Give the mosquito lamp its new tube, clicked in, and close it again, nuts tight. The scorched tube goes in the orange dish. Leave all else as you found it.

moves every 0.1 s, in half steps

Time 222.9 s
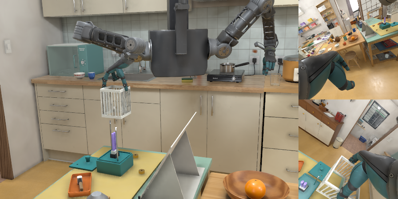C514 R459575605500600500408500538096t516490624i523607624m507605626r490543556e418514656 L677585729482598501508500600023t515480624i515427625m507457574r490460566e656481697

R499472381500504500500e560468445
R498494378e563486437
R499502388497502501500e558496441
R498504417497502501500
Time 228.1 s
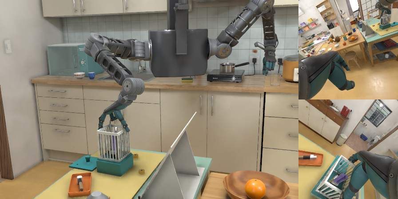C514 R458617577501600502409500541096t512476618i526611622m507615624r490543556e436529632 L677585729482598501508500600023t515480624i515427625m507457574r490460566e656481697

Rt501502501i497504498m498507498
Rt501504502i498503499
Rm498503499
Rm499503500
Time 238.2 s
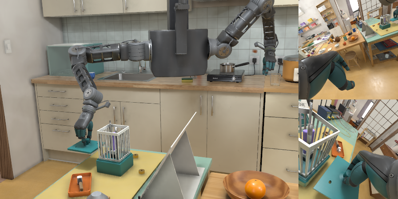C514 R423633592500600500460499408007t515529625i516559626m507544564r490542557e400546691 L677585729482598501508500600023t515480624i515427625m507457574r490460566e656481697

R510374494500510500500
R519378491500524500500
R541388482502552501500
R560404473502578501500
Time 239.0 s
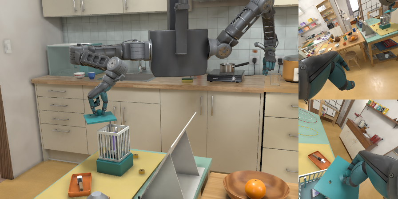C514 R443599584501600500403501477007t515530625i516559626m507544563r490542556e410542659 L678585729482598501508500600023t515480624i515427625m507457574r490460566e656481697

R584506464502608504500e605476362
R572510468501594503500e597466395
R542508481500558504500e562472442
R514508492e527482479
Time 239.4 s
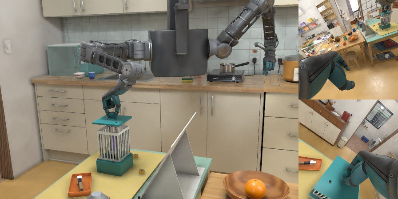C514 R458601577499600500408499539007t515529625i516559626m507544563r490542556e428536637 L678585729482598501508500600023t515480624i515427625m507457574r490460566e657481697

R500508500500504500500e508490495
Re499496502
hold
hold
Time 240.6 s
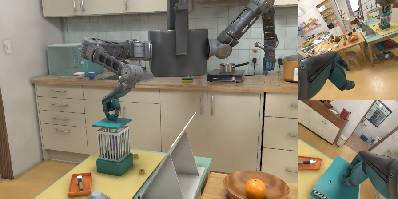C514 R457604577501600500408501540007t515530625i516559626m507544563r490542556e429533636 L678585729482598501508500600023t515480624i515427625m507457574r490460566e656481697

R500508500
R500510500
R500512500
R500514500
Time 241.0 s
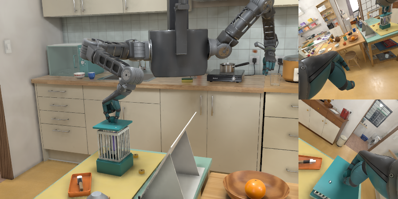C514 R457606577501600500408501540007t515530625i516559626m507544563r490542556e429534636 L678585729482598501508500600023t515480624i515427625m507457574r490460566e656481697

R500516500
R500516500
R500512500
R500508500
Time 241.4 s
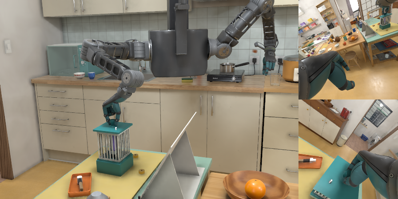C514 R457609577501600500408501540007t515530625i516559626m507544563r490542556e430535636 L678585729482598501508500600023t515480624i515427625m507457574r490460566e656481697

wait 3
Rt501506498i501494498
Rt499500500i500499500
Rt500498500i500502500
Rt500496500i499504500
R500500500t500491500i499513499m500500502r500499502
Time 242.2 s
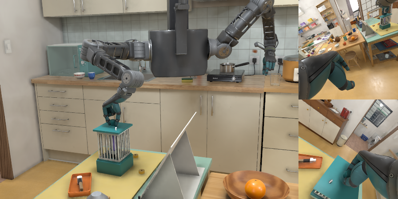C514 R457610577501600500408501540011t515527625i515561626m507544563r490542556e430536636 L677585729482598501508500600023t515480624i515427625m507457574r490460566e656481697

R503492499500498500500t500490500i499513499m500499505r500499505
R513450494500484500500t500496500i500509500m500499504r500498506
R529412487500462500500i500502500m500499507r500499506e507442504
R555426477500428500500t500502500m500500506r500500505e513440501
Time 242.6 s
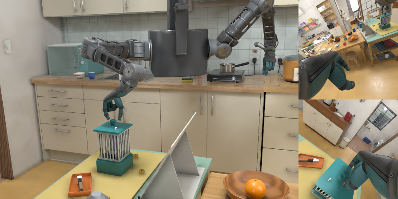C514 R460600576501600500404501528023t515520625i515573626m507543569r490540563e430530636 L677585729482598501508500600023t515480624i515427625m507457574r490460566e656481697

R579466468500400500500r500500503e515458498
R592500466500386500500r500500502e509488496
R590512465500384500500m500501501e501504498
R583544466500390500500
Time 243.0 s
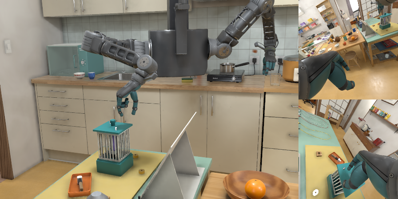C514 R477597569500600501411500455022t515521625i515573626m507543573r490540566e432526636 L678585729482598501508500600023t515480624i515427625m507457574r490460566e656481697

R576576470498404499500
R551610481499436497500
R526630492499470497500
R506642497499490497500
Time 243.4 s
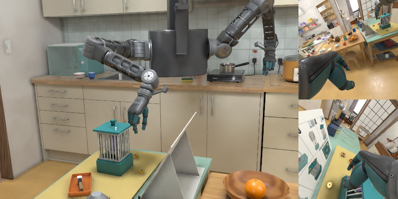C514 R488617565499600501443500418022t515521625i515573626m507544574r490540566e434534633 L677585729482598501508500600023t515480624i515427625m507457574r490460566e656481697

R500642500e529562475
R497638501e532560477 Le501500503
R499626502498502499500
R499596502
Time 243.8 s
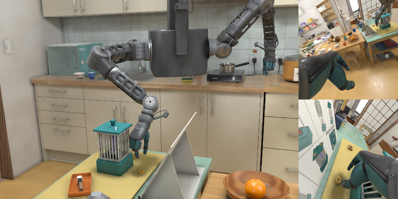C514 R488645565500600501444500417022t515521625i515573626m507544574r490540566e440546628 L677585729482598501508500600023t515480624i515427625m507457574r490460566e656481697

R499562502
R498528499
R500510500
hold
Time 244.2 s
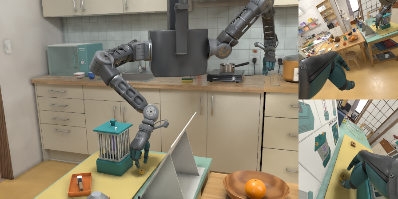C514 R488653565500600500443500418022t515521625i515573626m507544574r490540566e442551627 L677585729482598501508500600023t515480624i515427625m507457574r490460566e656481697

hold
hold
R498518496
R496534491
R498538492
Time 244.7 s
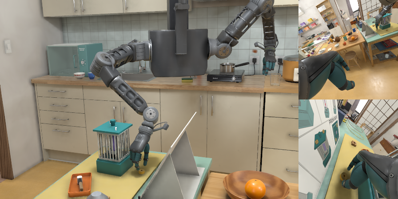C514 R488656564500600500443500418022t515521625i515573626m507544574r490540566e444553627 L677585729482598501508500600023t515480624i515427625m507457574r490460566e656481697

R500528496
R500518500
R499510502
R500506500
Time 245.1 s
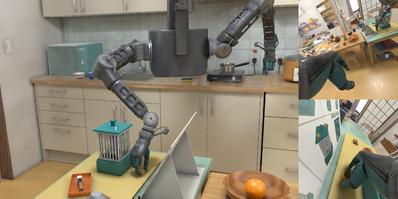C514 R488660563500600500443500418022t515521625i515573626m507544574r490540566e445555626 L677585729482598501508500600023t515480624i515427625m507457574r490460566e656481697

hold
R500500500
hold
hold
hold
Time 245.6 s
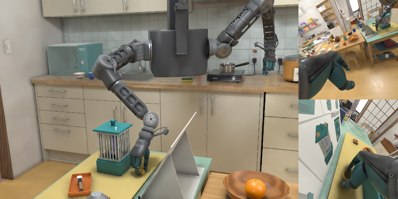C514 R488661563500600500443500418022t515521625i515573626m507544574r490540566e445556626 L677585729482598501508500600023t515480624i515427625m507457574r490460566e656481697

R500502500t500506500i500494500
hold
R500502500t500506500i500494500
Rt500506500i501494500
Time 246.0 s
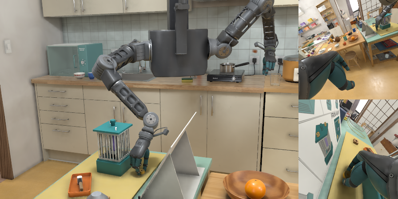C514 R488661563500600500443500418014t515527625i515567626m507544574r490540566e445556626 L677585729482598501508500600023t515480624i515427625m507457574r490460566e656481697

Rt500506500i501494500
Rt500505500i501493500
Rt500503499i500495499
Rt500508497i501491497m500500498r500500498
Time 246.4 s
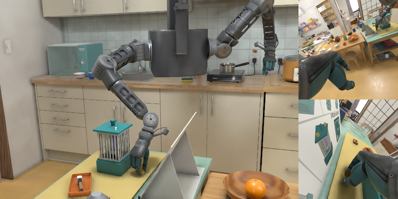C514 R488661563500600500443500418011t515529625i515565626m507544574r490540566e445556626 L677585729482598501508500600023t515480624i515427625m507457574r490460566e656481697

Rm500500497r500500497
Rt501510497i502489497m500500497
Rt501510498m500500497r500500497
Rm500500497r500500497
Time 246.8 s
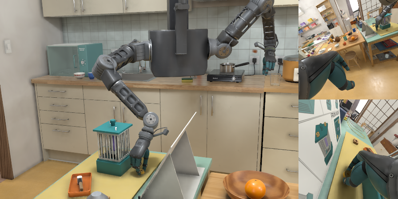C514 R488661563500600500443500418010t515529624i515565626m507544570r490540562e445556626 L677585729482598501508500600023t515480624i515427625m507457574r490460566e656481697

R500492500
R500446500m500500497r500500497
R499394497
R499362497m500500497r500501498
